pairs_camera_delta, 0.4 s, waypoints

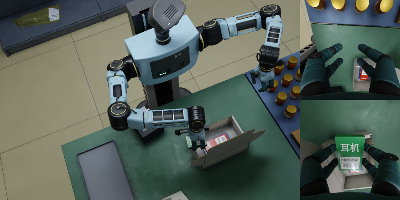R 206 182 1562, 11 53 84, -15 -83 54, 50, tips 19 -33 131, 19 33 131, -19 33 131, -19 -33 131. L 501 -72 1585, 12 49 86, 39 77 -50, 32, tips 18 24 131, 19 -24 131, -19 -24 131, -19 25 131. Base. Camera 2368, -12 -49 -86

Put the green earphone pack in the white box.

R: position x=+99 y=-31 z=-3 rotation rx=+0.4 ry=-7.4 rz=-12.7 grip=-15 thumb thumb_x=+0 thumb_y=+7 thumb_z=-1 index index_x=+0 index_y=-13 index_z=-2 middle middle_x=+0 middle_y=-12 middle_z=-2 ring ring_x=+0 ring_y=+12 ring_z=-2 | L: position x=+1 y=+0 z=+0 rotation rx=+0.0 ry=-0.1 rz=+0.0 grip=+1 thumb thumb_x=+0 thumb_y=-1 thumb_z=+0 index index_x=+0 index_y=+0 index_z=+0 middle middle_x=+0 middle_y=-1 middle_z=+0 ring ring_x=+0 ring_y=+0 ring_z=+0 | base forward=+0 left=+0 turn_left=+0.0
